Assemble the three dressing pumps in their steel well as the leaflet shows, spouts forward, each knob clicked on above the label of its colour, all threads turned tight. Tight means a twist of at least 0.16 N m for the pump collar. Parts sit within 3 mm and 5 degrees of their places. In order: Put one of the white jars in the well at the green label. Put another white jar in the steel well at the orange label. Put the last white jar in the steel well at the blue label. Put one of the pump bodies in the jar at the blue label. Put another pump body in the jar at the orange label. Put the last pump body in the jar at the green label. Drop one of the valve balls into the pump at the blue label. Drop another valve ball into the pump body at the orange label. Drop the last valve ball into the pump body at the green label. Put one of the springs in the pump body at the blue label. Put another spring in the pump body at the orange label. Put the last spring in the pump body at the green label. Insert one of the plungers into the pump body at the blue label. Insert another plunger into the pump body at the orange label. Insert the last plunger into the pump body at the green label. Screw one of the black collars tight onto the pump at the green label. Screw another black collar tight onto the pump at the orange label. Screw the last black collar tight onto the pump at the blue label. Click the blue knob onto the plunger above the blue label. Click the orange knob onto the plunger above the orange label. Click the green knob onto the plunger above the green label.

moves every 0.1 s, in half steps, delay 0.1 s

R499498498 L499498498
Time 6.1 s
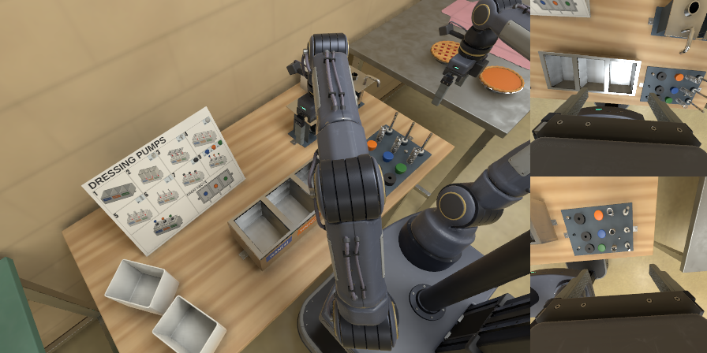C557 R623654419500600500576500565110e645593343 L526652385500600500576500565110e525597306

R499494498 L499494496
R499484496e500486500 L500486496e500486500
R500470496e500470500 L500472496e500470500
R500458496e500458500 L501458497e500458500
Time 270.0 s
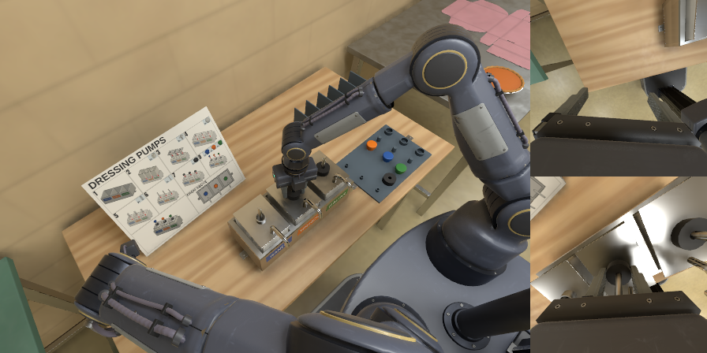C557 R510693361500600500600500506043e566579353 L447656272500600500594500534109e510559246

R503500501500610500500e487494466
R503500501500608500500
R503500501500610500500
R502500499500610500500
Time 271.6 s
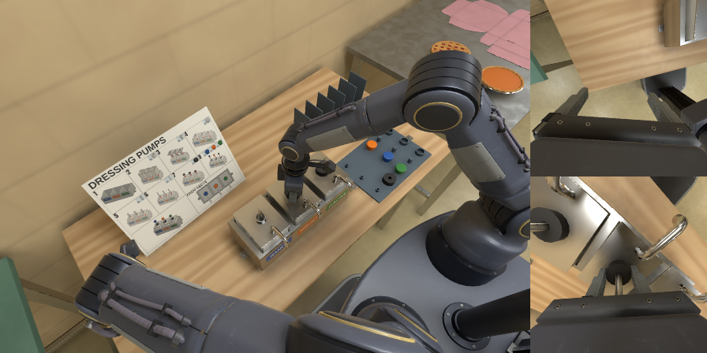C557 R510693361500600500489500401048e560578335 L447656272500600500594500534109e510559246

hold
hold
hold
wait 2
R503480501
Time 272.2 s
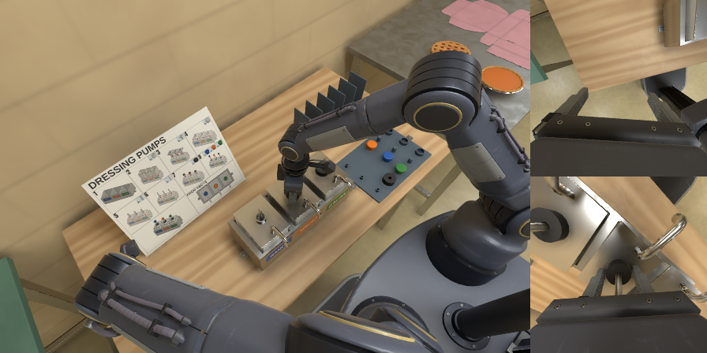C557 R510693361500600500489500401050e560578335 L447656272500600500594500534109e510559246

R504458500500498500506
R510434503500492500500
R519422505500484500500
R540428515498466501500
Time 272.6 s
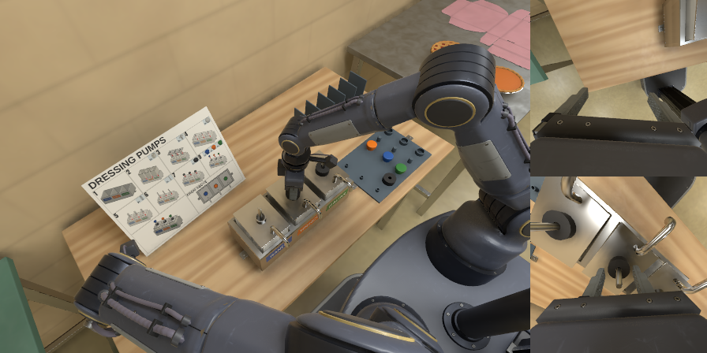C557 R511683361500600500493500400053e566572334 L447656272500600500594500534109e510559246

R563448525500448500500
R581472533500432500500
R594488537500418500500
R596498538500414500500
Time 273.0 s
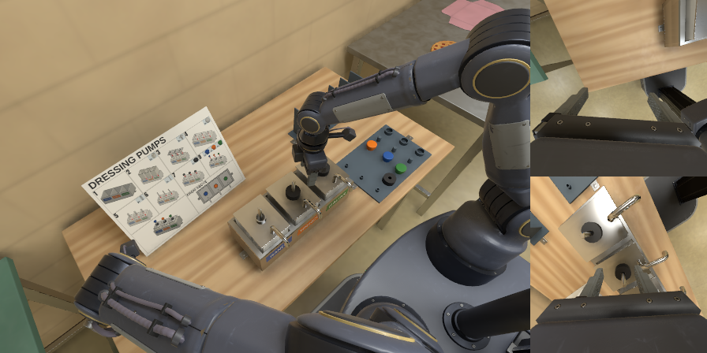C557 R522674366499600500526500404056e578565339 L447656272500600500594499534109e510559246

R599500539500410500500
R598504537500410500500
R595510536500412500500
R593524535500410500500
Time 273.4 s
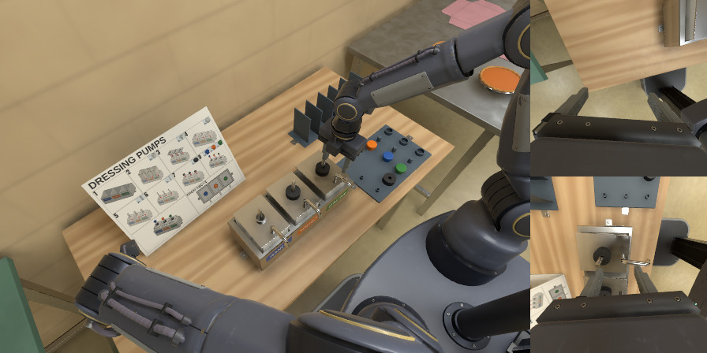C557 R545674374499600500584501445056e598561351 L447656272500600500594499534109e510559246

R586538533501412497500
R581550531501412497500
R578558530500410500500
R573562528500410500500
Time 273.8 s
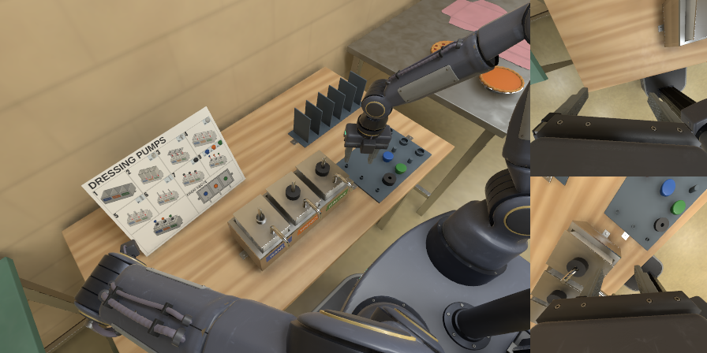C557 R560682381500600500600500499056e604562357 L447656272500600500594500534109e510559246

R570566527500412500500
R570570527500410500500
R570570527500412500500
R570572527502416499500
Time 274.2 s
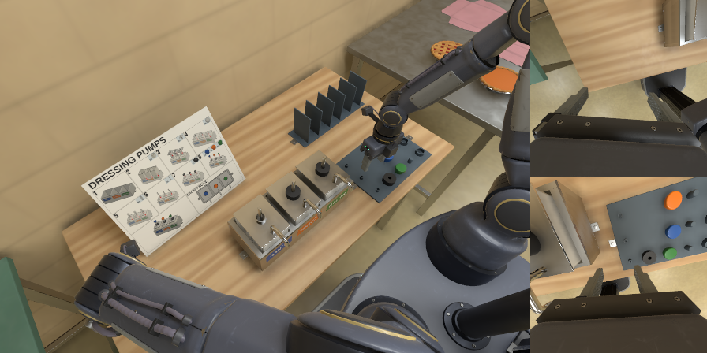C557 R577697387500600499576500565056e609570372 L447656272500600500594500534109e510559246

R568572525503424501500
R561566524500444500500
R553556520500468500500
R538540515502486499500
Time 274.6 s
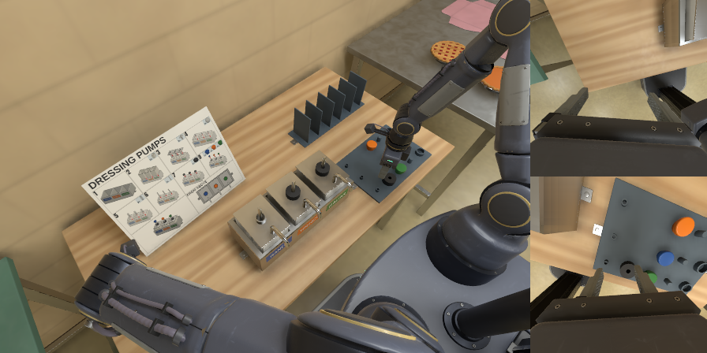C557 R590712392500600499537501593056e612580383 L448656273500600500594500534109e510559246

R526526507502494499500
R511510502
hold
hold
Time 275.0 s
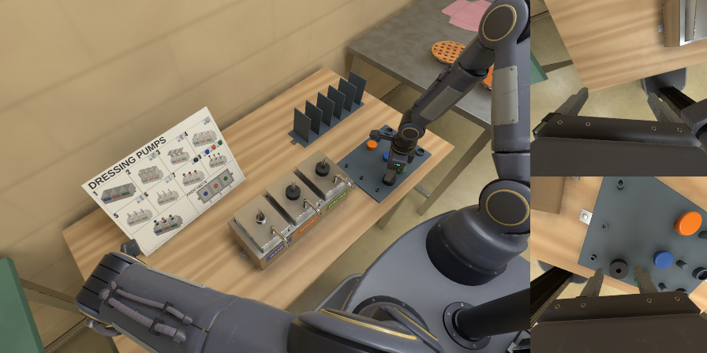C557 R594717394500600500533500594056e612582385 L447656272500600500594500534109e510559246

hold
R511500496500494500500
R521504492500486500500
R522516491500482500500
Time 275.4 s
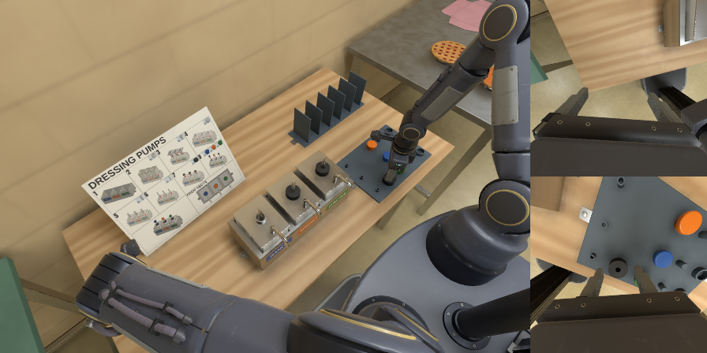C557 R596717393501600500529500596056e612582385 L447656272500600500594500534109e510559246

R517528494501482502500
R509536496
R504538499500496500500
R502530499
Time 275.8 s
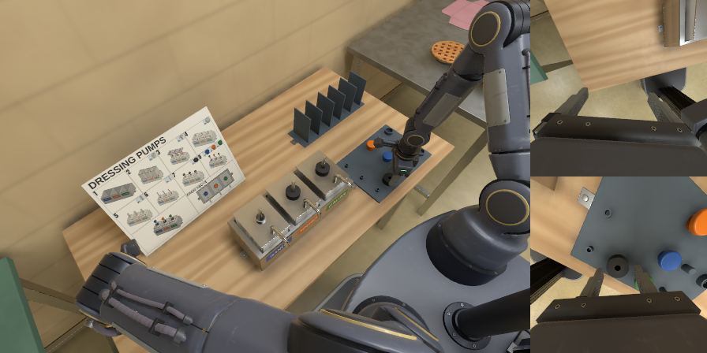C557 R598724393500600500521500598056e608588389 L447656273500600500594500534109e510559246

R502522499
R502512499
hold
hold
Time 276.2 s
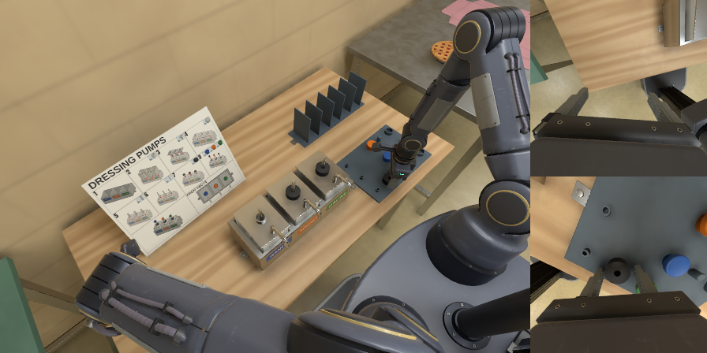C557 R599728393500600500521500598056e605591390 L447656272500600500594500534109e510559246

R500498500500500500474
hold
R502498499
hold
hold
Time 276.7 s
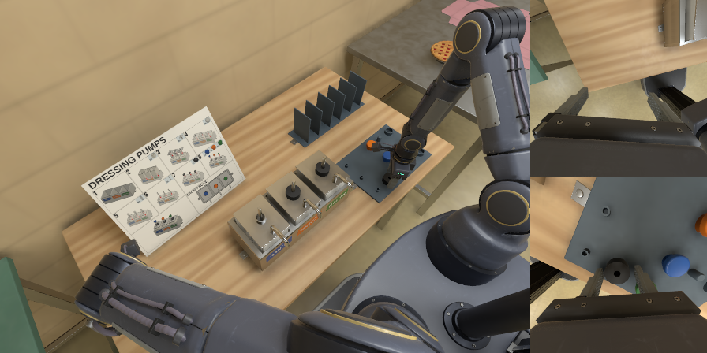C557 R598727393500600500521500598047e605591390 L447656272500600500594500534109e510559246

hold
hold
hold
R501480497
R499456498500496500500
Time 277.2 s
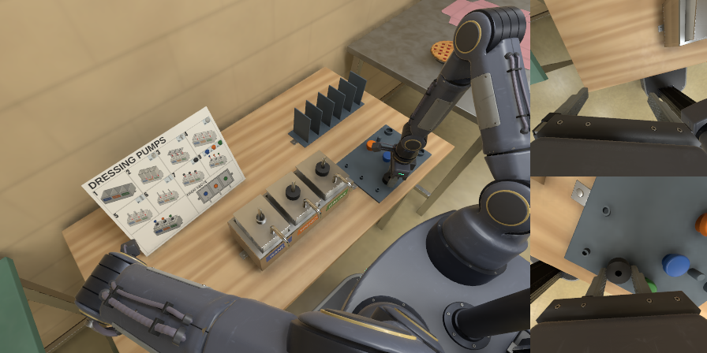C557 R599726393500600500521500598043e606590390 L447656273500600500594500534109e510559246

R494424496501486502500
R488402492500474500500
R476388488500454500500
R462388480500438500500
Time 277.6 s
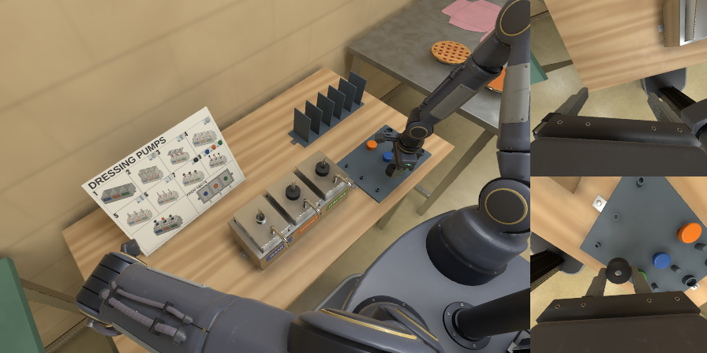C557 R596708392500600500502500600043e621576379 L448656272500600500594500534109e510559246

R449394474498426501500
R439406470498422501500
R428416463498420501500
R420424460500420500500
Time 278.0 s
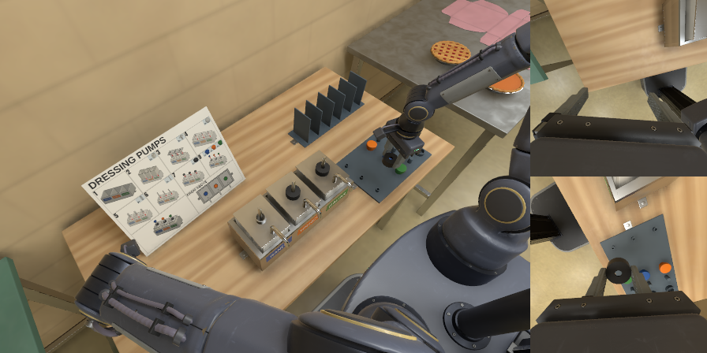C557 R583687386500600500449500586043e629567368 L447656272500600500594500534109e510559246

R413432457500420500500
R410442455500420500500
R405448453498420501500
R402452452498422501500
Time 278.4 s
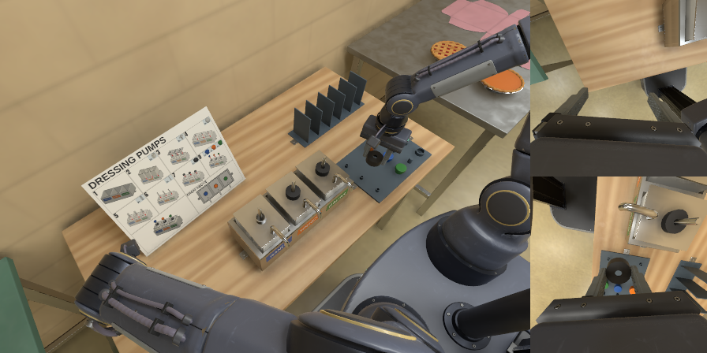C557 R564674377501600500410500544043e624566367 L447656272500600500594500534109e510559246

R400454451500422500500e449520530
R402460452500422500500
R400464451499420503500
R399468449499418503500
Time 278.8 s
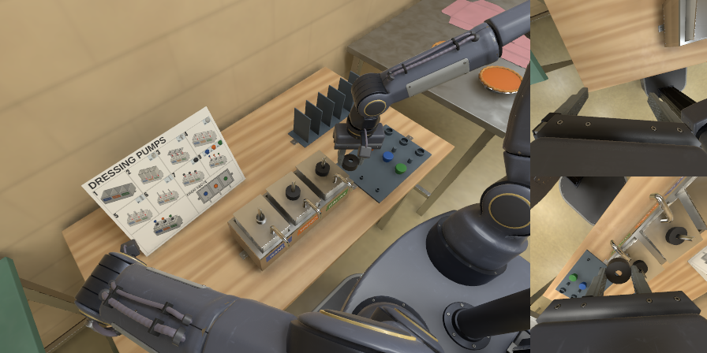C557 R543666367501600500401501487043e612571373 L447656272500600500594500534109e510559246

R400470451501420502500
R400470451500420500500
R400472451500420500500
R400474451501420502500
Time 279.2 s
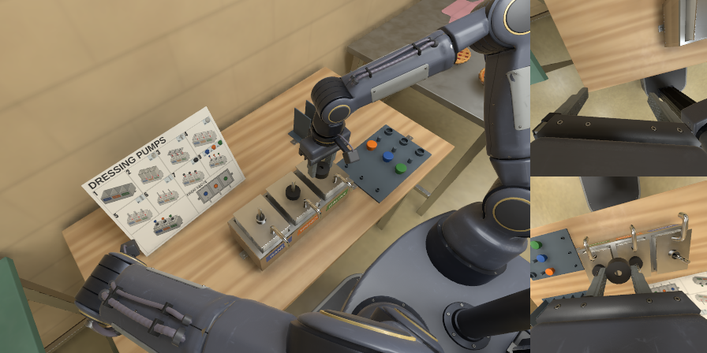C557 R521660357501600500424501435043e593578376 L447656272500600500594500534109e510559246

R397478450501420502500
R399486449499422503500
R399502449499428503500
R405522455501438502500
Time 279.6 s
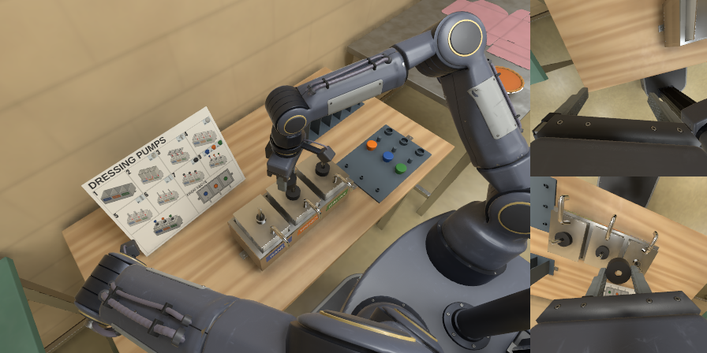C557 R499657346500600500471500404043e573588372 L447656272500600500594500534109e510559246

R426548464501454502500
R449568474501468502500
R476572488501486502500
R492568495501494502500
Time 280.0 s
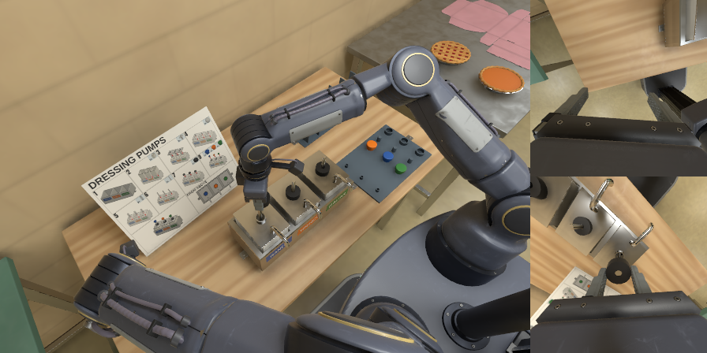C557 R487670340501600500496500400043e560598367 L447656272500600500594500534109e511559246

R500552500e488530509
R503534501
R504516500
hold
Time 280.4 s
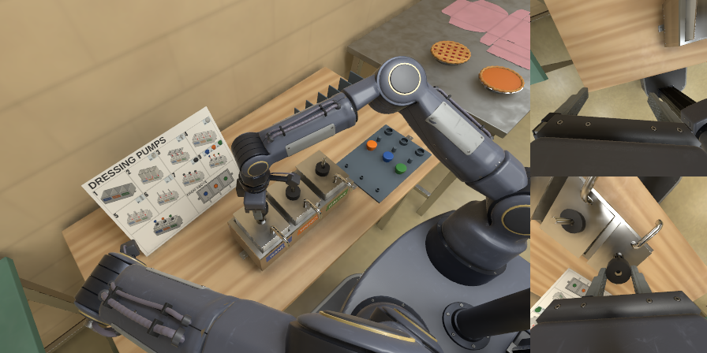C557 R487678340500600500496500400043e558603368 L447656272500600500594500534109e511559246

hold
R502498499
hold
R500502500
R498504501
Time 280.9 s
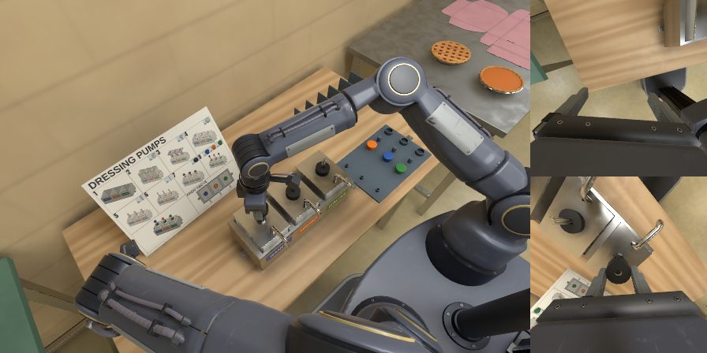C557 R486678340500600500496500400043e558603368 L447656272500600500594500534109e511559246

R498508501
R500508500
R502510499
R504510499
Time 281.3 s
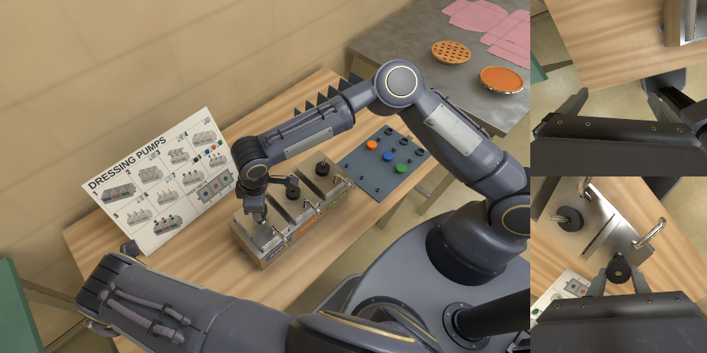C557 R486680340500600500496500400043e557604368 L447656272500600500594500534109e511559246

R504510500
R504508500
R502510499
R502510499
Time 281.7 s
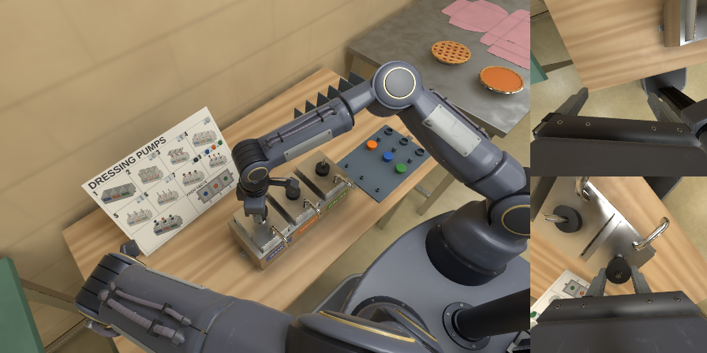C557 R486683340500600500496500400043e557605368 L447656272500600500594500534109e511559246

R502510499
R504510500
R504510500
R503510501
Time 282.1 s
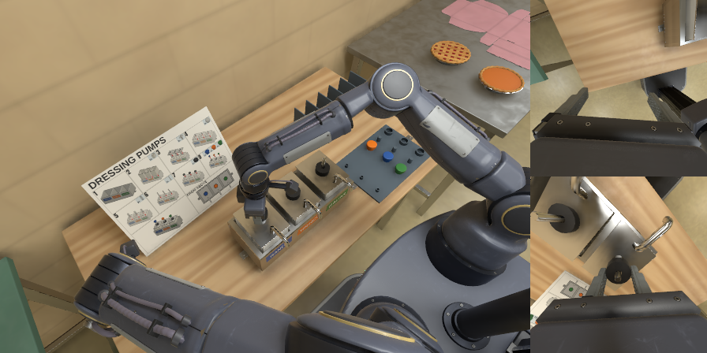C557 R486685340500600500496500400043e557606368 L447656272500600500594500534109e511559246

R502510499
R502508499
R504508499
R504510500
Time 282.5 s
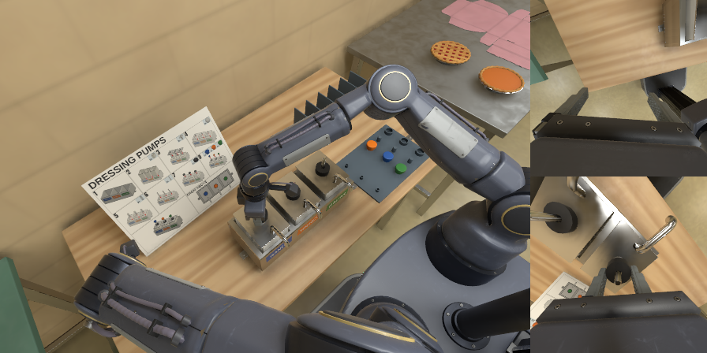C557 R486687340500600500496500400043e556607368 L447656272500600500594500534109e511559246

R503510501
R503510501
R502510499
R504510499
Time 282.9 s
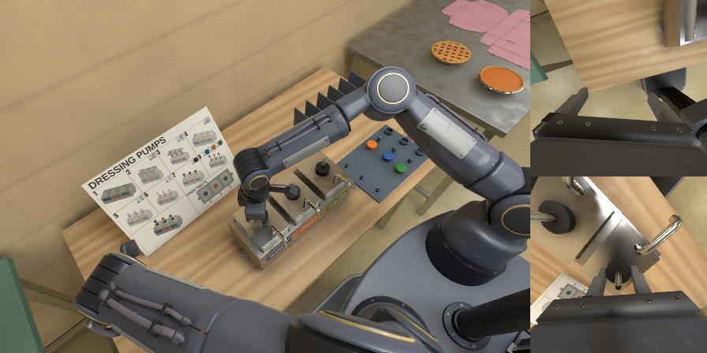C557 R486690341500600500496500400043e556608368 L447656272500600500594500534109e511559246

R504508499
R502508499
R502498499
hold
hold
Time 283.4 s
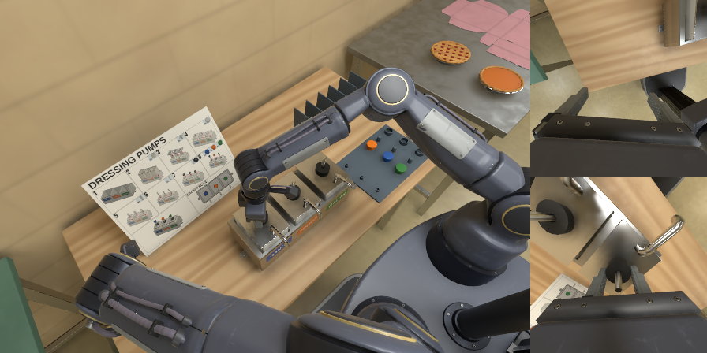C557 R486690341500600500496500400043e556608368 L447656272500600500594500534109e510559246

hold
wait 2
R502498499500528500500
R503498501500558500500
R503500501500586500500
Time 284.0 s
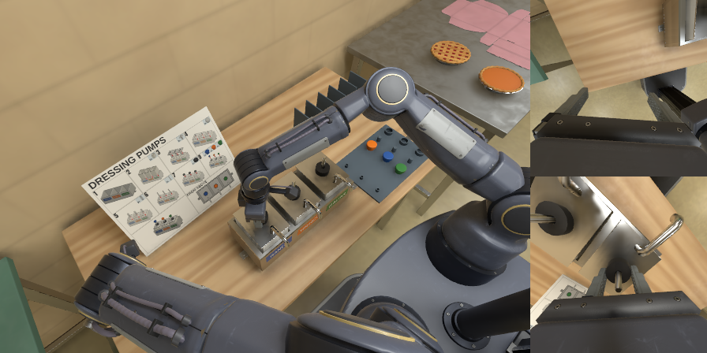C557 R486690341500600500483500401043e555607368 L447656272500600500594500534109e510559246

R505500502500604500500
R505500502500612500500
R505500502500614500500e500486489
R504500500500612500500
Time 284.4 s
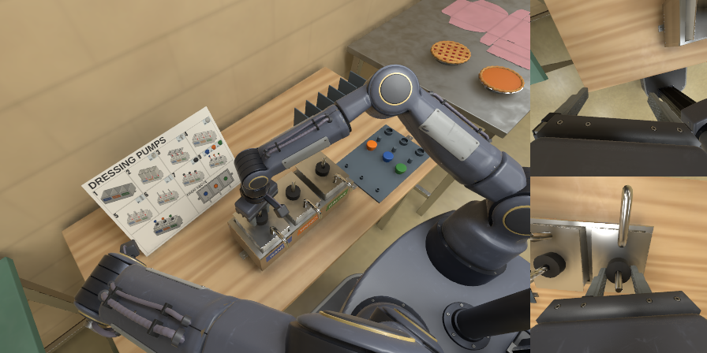C557 R486690341500600500427500431043e555604365 L447656272500600500594500534109e510559246

R506500500500612500500
R506500500500612500500
R506500500500614500500
R506500498500612500500
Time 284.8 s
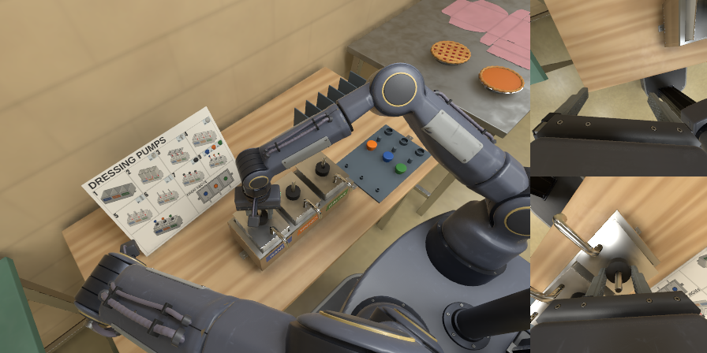C557 R487691341500600500401500517043e555599361 L447656272500600500594500534109e510559246

R506500498500612500500
R506500498500612500500
R506500498500614500500e497486480
R503500497500614500500
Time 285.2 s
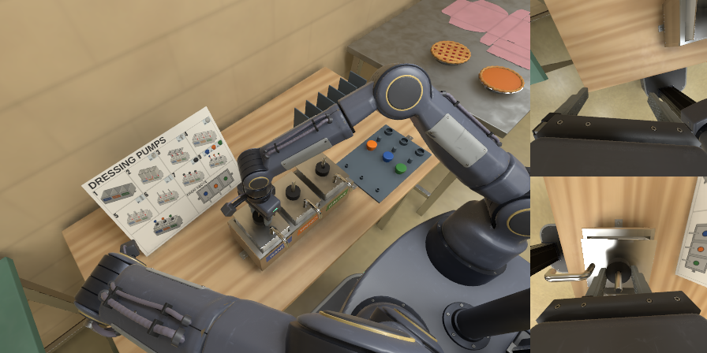C557 R487691341500600500444500583043e555595356 L447656272500600500594500534109e510559246

R503500497500614500500
R503500497500614500500
R503500497500614500500
R501500497500614500500
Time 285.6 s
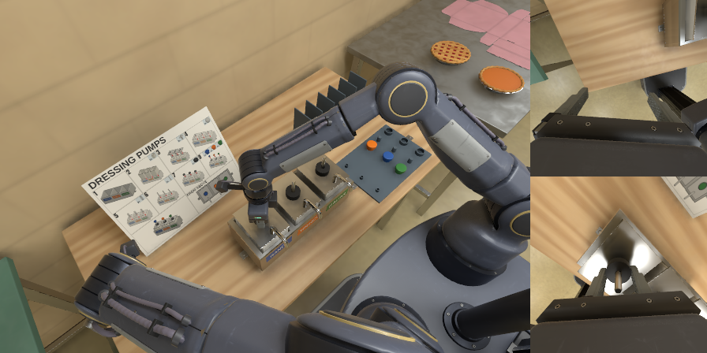C557 R487691340500600500523500597043e554591349 L447656272500600500594500534109e510559246

R501500497500614500500
R501500497500614500500
R499500498500614500500
R500500500500612500500
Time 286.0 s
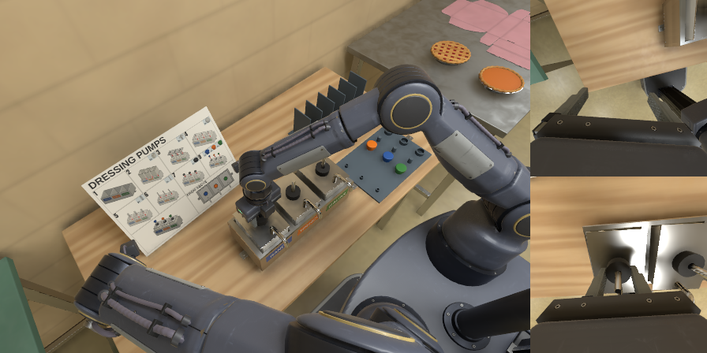C557 R487691340500600500582500558043e553589344 L447656272500600500594500534109e510559246

R500500500500612500500
R500500500500616500500e492500469
R500500500500612500500
R499500503500612500500
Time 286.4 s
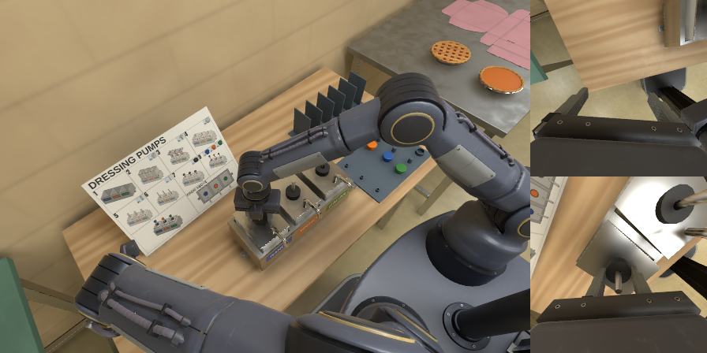C557 R486691340500600500595500469043e551588335 L447656272500600500594500534109e510559246

R501500502500612500500
R501500502500614500500
R501500502500612500500
R501500502500596500500
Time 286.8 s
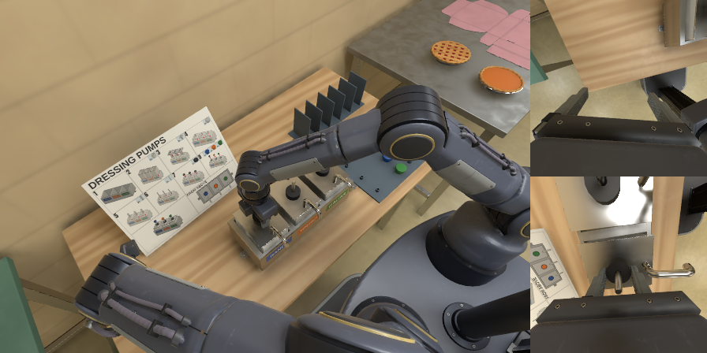C557 R486691340500600500543500410043e550588327 L447656272500600500594500534109e510559246

R503500501500572500510
R503500501500540500507
R503500501500516500500
hold
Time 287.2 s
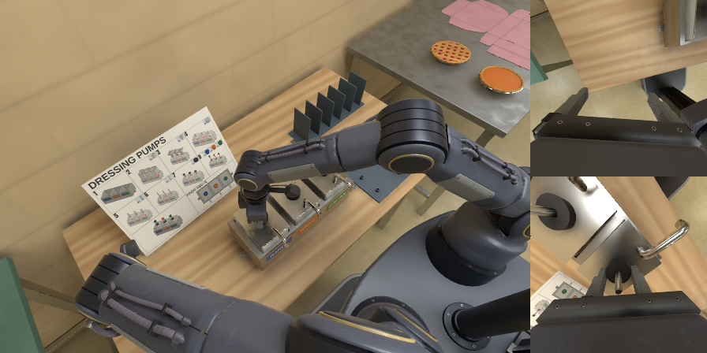C557 R486691340500600500500500400052e549589323 L447656272500600500594500534109e510559246

R502498499500496500500
R502496499500472500500
R504498500500444500500
R504498500500416500500
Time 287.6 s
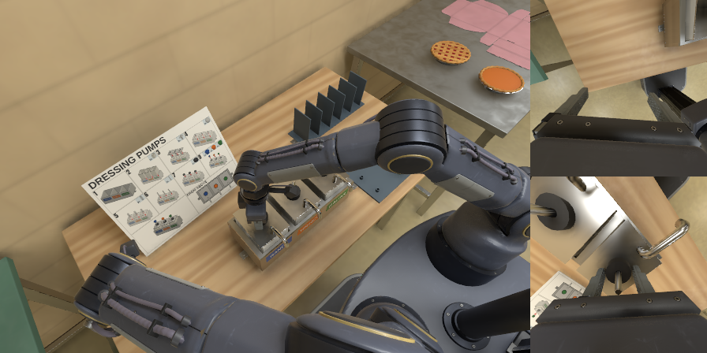C557 R486691340500600500513500401050e549589325 L447656272500600500594500534109e510559246

R504498500500398500500
R502498499500388500500
R502498499498388501500
R503498501498386501500
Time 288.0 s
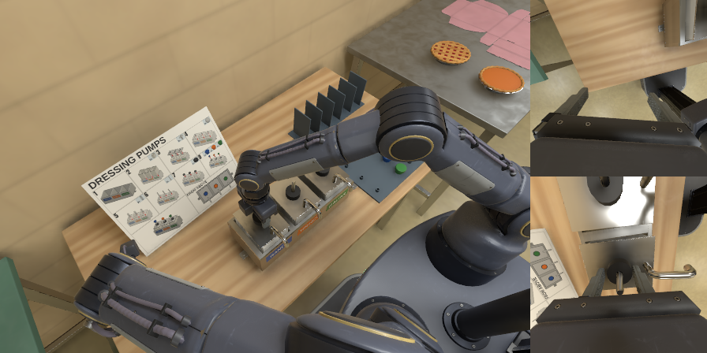C557 R486691340500600500576500436050e551589332 L447656272500600500594500534109e510559246

R504498500500388500500
R504500500500388500500
R504498499500388500500
R503498501500386500500
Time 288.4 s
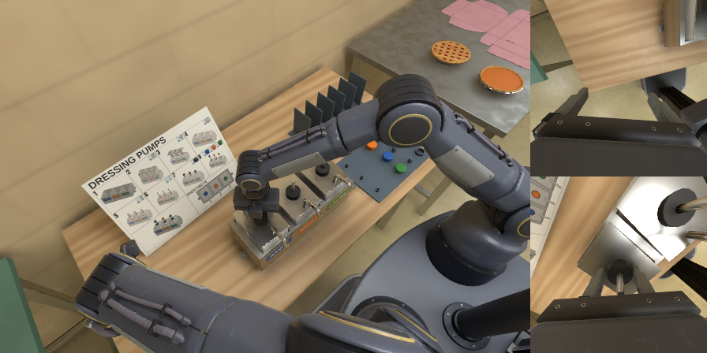C557 R486691341500600500599500511050e552589340 L447656272500600500594500534109e510559246

R504498499500388500500
R504500499498388501500
R504498500498386501500
R503498501500388500500
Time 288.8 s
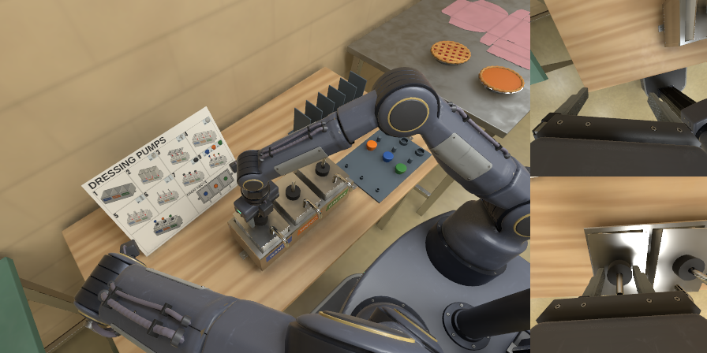C557 R486691340500600500558500581050e553591347 L447656272500600500594500534109e510559246

R502498499501388502500
R504500499501386502500
R504500500500388500500
R504498500500388500500
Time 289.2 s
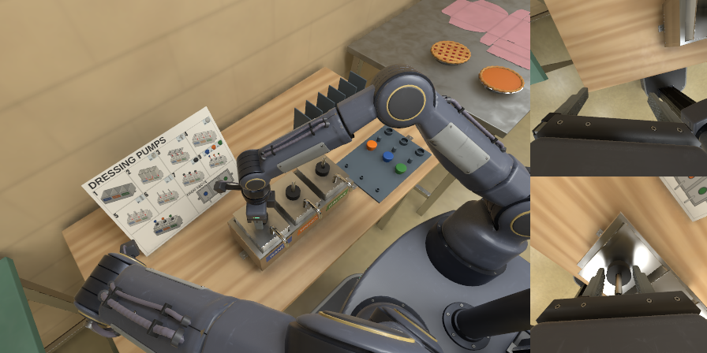C557 R486691340500600500481500598050e554594353 L447656272500600500594500534109e511559246

R502498499500386500500
R504500499500386500500e503524531
R502500499500386500500
R503498501500386500500
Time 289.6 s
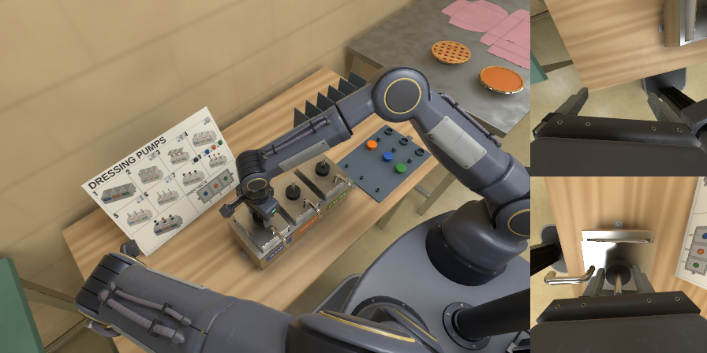C557 R486691340500600500415500553050e554598359 L447656272500600500594500534109e511559246

R504498500501386502500
R504498500501388502500
R504498499500386500500
R502498499500388500500
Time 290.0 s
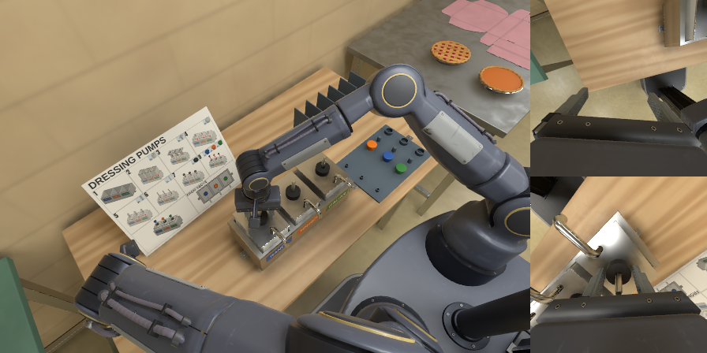C557 R486691341500600500403500474050e555602363 L447656272500600500594500534109e511559246

R503500501500386500500
R504500500500386500500e502526523
R504498500500390500500
R502498499498404501500
